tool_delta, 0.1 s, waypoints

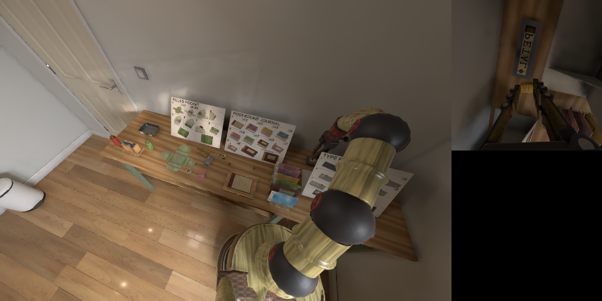R 579 799 547, -1 100 4, -6 4 -100, 30. Base. Camera 928, 0 81 58, 100 0 0

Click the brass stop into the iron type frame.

R588508520504502515495 B500500500
